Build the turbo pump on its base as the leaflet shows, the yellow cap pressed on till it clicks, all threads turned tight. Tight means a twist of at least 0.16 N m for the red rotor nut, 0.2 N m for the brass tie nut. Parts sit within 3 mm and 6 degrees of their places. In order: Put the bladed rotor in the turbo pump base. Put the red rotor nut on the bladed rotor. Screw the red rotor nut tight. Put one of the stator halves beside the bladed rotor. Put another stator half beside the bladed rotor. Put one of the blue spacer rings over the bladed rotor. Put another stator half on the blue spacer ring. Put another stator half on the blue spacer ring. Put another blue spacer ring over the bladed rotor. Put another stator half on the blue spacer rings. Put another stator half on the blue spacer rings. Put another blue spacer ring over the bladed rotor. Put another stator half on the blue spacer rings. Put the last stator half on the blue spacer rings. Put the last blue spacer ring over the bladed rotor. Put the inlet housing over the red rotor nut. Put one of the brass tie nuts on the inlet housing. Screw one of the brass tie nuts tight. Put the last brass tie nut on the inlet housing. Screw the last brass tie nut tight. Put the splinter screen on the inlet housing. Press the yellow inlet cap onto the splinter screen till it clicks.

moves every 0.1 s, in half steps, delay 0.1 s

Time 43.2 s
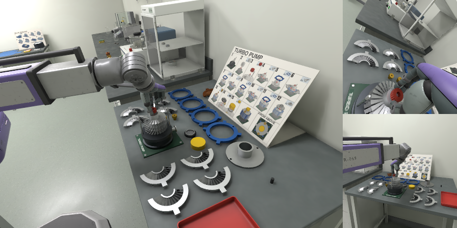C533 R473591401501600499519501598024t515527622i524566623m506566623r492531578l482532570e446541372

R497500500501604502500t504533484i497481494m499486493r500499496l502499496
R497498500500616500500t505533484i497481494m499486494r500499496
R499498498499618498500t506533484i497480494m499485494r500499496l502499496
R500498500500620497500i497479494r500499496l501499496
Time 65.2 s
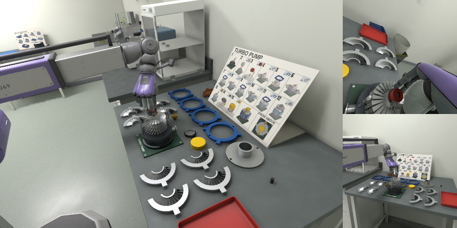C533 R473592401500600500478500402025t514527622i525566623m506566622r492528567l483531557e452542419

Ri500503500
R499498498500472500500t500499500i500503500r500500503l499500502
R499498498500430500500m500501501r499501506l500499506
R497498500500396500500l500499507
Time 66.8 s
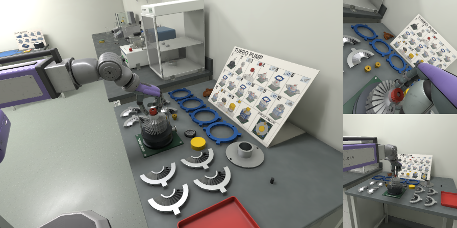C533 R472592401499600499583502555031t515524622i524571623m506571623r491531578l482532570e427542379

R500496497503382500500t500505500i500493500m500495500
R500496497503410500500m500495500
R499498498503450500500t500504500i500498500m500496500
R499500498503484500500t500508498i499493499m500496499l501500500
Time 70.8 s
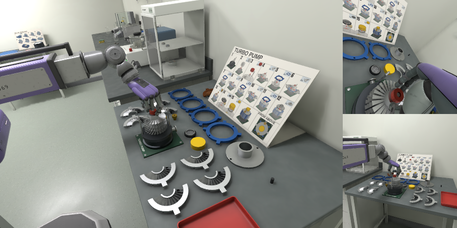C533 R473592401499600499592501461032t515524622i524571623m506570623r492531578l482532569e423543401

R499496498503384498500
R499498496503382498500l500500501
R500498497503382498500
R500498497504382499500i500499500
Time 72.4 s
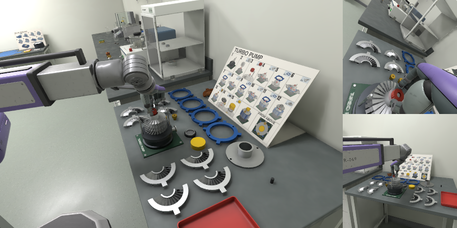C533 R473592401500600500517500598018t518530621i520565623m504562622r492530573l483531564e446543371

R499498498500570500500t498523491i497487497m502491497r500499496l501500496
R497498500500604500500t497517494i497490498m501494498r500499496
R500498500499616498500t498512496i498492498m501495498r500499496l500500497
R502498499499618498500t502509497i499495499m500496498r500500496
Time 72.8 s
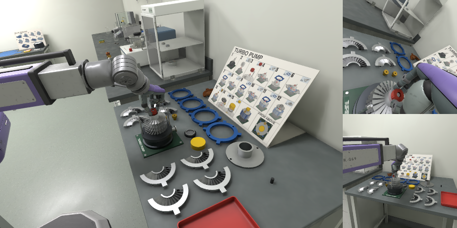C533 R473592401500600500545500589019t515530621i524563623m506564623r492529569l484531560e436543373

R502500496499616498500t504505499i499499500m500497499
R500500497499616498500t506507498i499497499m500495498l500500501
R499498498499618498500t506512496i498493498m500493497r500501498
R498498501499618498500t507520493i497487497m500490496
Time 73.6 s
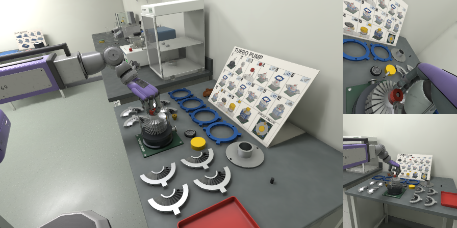C533 R473592401500600501584500446017t508531621i525563623m506563622r492529565l483531557e424543403

R498498501498618504500t516524490i497486496m499490496
R500498503498600504500t509511497i499493499m500497499r500500499
R502498503498572504500t500499501i500499500m501502501r501500500l500500501
R504500502500550503500t500498501i500499500m501503501l500500501
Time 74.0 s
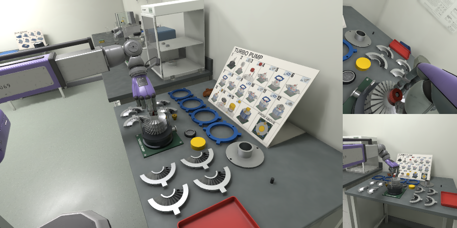C533 R472592401501600500523500403015t505533620i524564623m506561621r492529564l483531557e439543416

R504500502500542503500t502498500i500501500
R501500502500538503500t502499500m500502500
R498500501501538504500t502498500i500501500r499500500
R497500500502530503500t502494500i500508500m500505499r499500501l500500501
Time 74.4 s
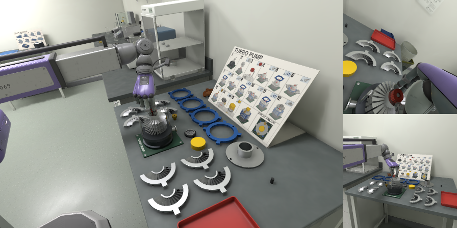C533 R473592401501600499492499400021t505529620i524565623m506566623r493529565l483531557e448543419

Rt506495501i500510500m500506500r499500505l500500506
Rt507497501i499505499m500506500r499501509l500500508
Rt506499501i499500499m500502501l500500505
Rt504500501m500499501r499502506l500500505
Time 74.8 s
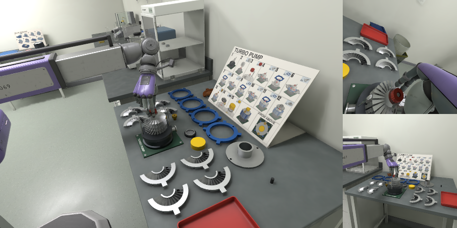C533 R473592402500600500479500402033t510524621i524573623m506572622r492529570l482531562e452543419

R499498498500490500500i500498500r500501503l500500504
R499498498500452500500i500499500r500501503l500502506
R499498498500412500500t501500500r500501502l500502504
R496498498500388500500l500501502
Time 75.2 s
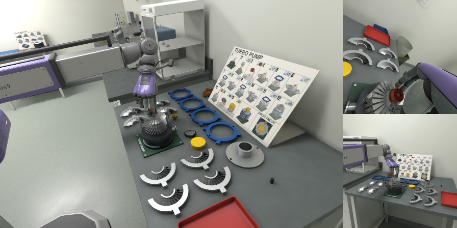C533 R473592402500600500490500400031t514524622i524571623m506571623r491531576l482531568e449542419

R496498498500384500500l500501501
R497498500502382499500
R499498498500382497500
R499498498500382497500
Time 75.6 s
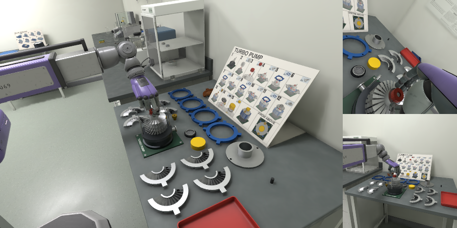C533 R473592402498600500562501422031t515524622i524571623m506571623r491532578l482532570e431542411

R498498497502384499500
R498498497503382498500
R498498497503382498500
R499498498503382498500
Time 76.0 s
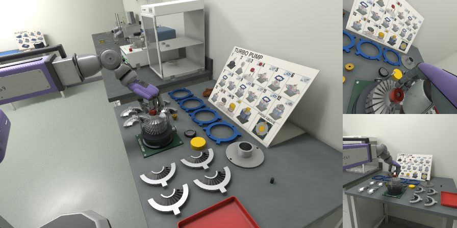C533 R473592402498600499599501489031t515524622i524571623m506571623r491532578l482533570e421542394

R500498497503384498500
R502498496504382499500
R500498497503382500500t500503500i500499500m500497500
R502496499503382500500t500506500i500496500m500494500
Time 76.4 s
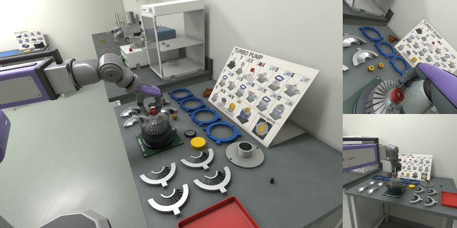C533 R472593401500600498577501563031t515524622i524571623m506571623r491532578l482533570e428543378

R500496500503392500500m500494500
R502496499503430500500t500505500i500496500m500495500
R500498497t500500499i500496500m500499499
Rt501511496i500496499m500494497l501500500
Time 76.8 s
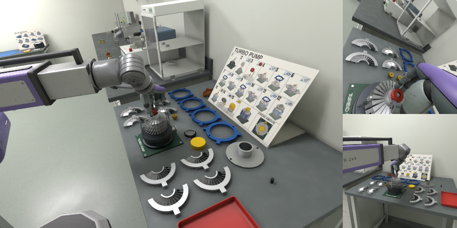C533 R473592401501600499524501597024t515528623i524567623m506566624r491532578l482533570e445542372

Rt503526489i498489497m499486494r500499496l501499497
R499498498501500502500t503528489i498487497m499485494
Rt504528488i498486496m499484493r500499496l502499496
Rt505533484i498483495m500481492r500499496l502500496
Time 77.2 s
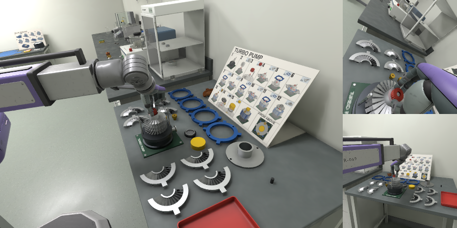C533 R473592401501600500518500598020t515530621i524566623m506565623r491531576l482532568e446543371

R498498501500528500500t505535482i497482494m500480491r500499496l502500496
R497498500500570500500t505534483i497483495m499481491r500499496l501499496
R497498500500604500500t504527489i497488497m498485494r500499496l500499496
R499498498500616500500t507522491i498491498m498487495r500499496l500499496
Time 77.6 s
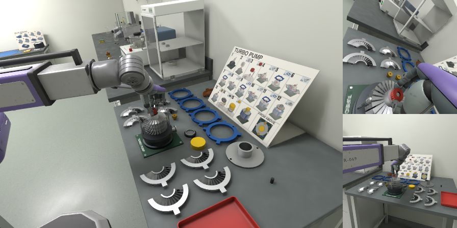C533 R473592401500600500537500593019t512531622i524564622m508565623r492530572l484531562e441543372

R497498500499620498500t510519493i498492498m499489496r500499496
R497498500499618498500t513516495i498493498m499490496r500499496l501500498
R497498502499616498500t513511497i499494499m499493498r500500496l500501498
R498498504499616498500t513509498i499494499m500494498r500500496
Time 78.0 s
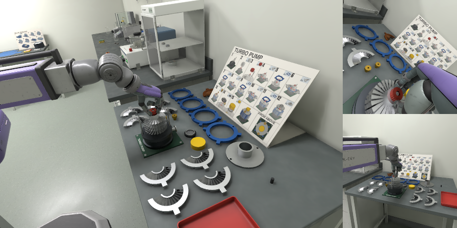C533 R473592401499600500592501539017t508533621i524567623m506564623r492528567l483530558e425543381

R497498507499620498500i499492498m500496498
R499498508496618498500t511508497i498493498m500497498r500500497
R502498506496618498500t510510497
R502498503497618500500t508515495i499492499m500494498l501500501
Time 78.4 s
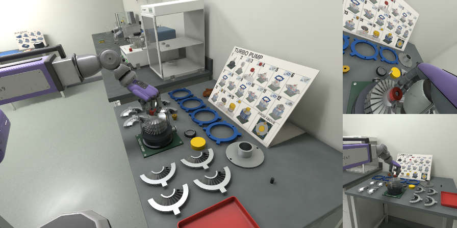C533 R472592401499600501593501463020t514530622i524566623m506563623r492528564l483531556e422543398

R500498500498620501500t506524490i499489497m500488495r500501499l501500502
R499498498498620501500t506532485i498484495m500484493
R500500497497618502500t501515495i499493498m500492497l500500501
R500500497497618502500t500499500i499501500m499500500r500499500l500500499
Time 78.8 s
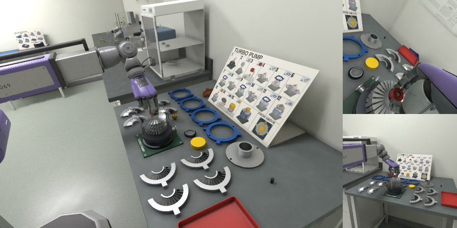C533 R473592401500600501539501408019t516530622i524564622m506564623r492529564l483531557e435542414

R499498498500592503500t503498500i499502500m499501500
R500498497500458500500i499502500
Rt502499500m500502500
Rt501498500i500502500m500501500
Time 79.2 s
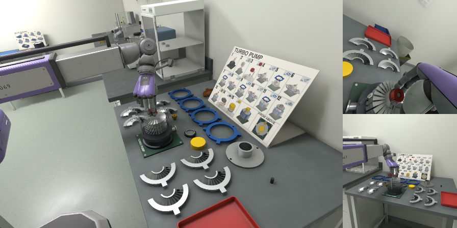C533 R473593401501600501497501400024t516527622i523566622m505567623r492528565l483531556e447542418

Rt500497500i500503500m500503500
Ri500502500
Rt500497500i500503500m500504500r500501502l500500502
R499498498502498499500t499496500i500504501m500505500r499501505l500500508
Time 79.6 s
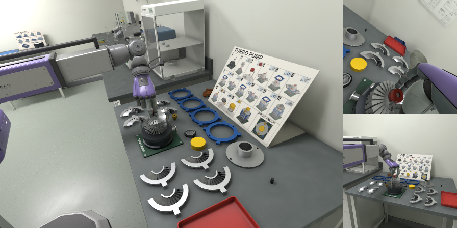C533 R473592401500600501519500402030t516524622i523569622m506569623r492528565l483531556e441543417

R499492498502488499500t499497500l500500506
R499480498500474500500m501503500r499502509l499501509
R499470498500464500500i501501500l500500504
R499466498500460500500r500502506l500500503
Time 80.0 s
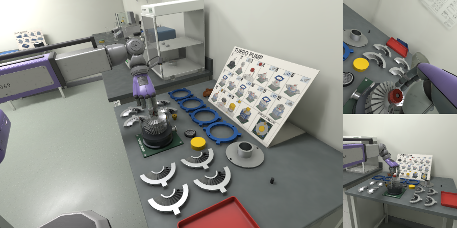C533 R473591401501600501526501404037t516521622i523573623m506574623r492529571l482531563e439541416

R499472498500468500500l500501505
R499482498l500501505
R499494498r500500501
hold
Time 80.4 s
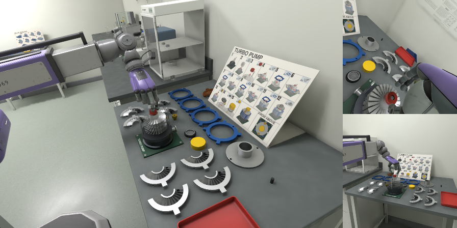C533 R473586401500600501546501411038t515521622i524574623m507574623r492531577l482532569e434537413

hold
Ri499502500m500499500
Rt499493501i498509500m499491496
Rt500482502i496520499m498478487
Rt500475500i494525496m499472477
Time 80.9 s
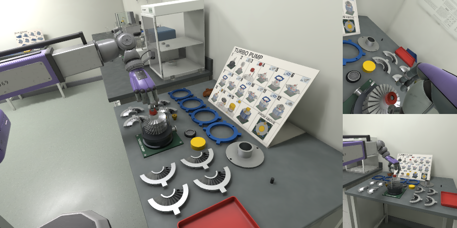C533 R473586401500600501546501411042t515517623i523579623m506569621r491531578l482532570e434537413

Rt500477499i494520496m501473470
Rt500485498
hold
Rm500497495
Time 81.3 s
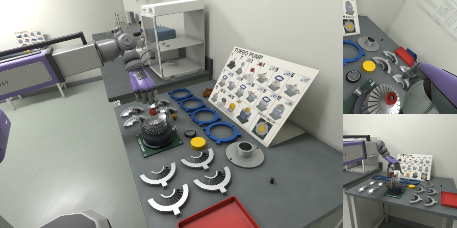C533 R473586401500600501546501411063t515493623i517602619m506539592r491531578l482532570e434537413

Ri499501500
R499500498500482500500t500504500i499497501
R499500498500454500500t500507500i499494502
R499500498500448500500t500510500i500491503
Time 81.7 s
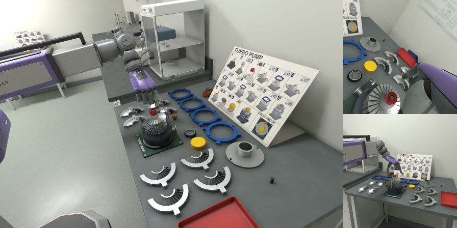C533 R473586401500600501552501415062t515492622i515601619m506536587r491531578l482532570e433537413

R499502498502468499500t500510500i500490502
R499506498t500510497i500490496
R499508498t500511490i500490491
R499508498t500510487i500490486
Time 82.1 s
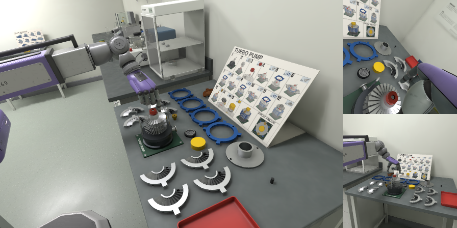C533 R473587401500600501568501427042t515505621i515588620m506536587r491531578l482532570e428538408

R499508498499500498500t500509488i501490487
R499508498t501509492i501491492
R499506498t501506496i501497497
R499506498t501505497i501497499
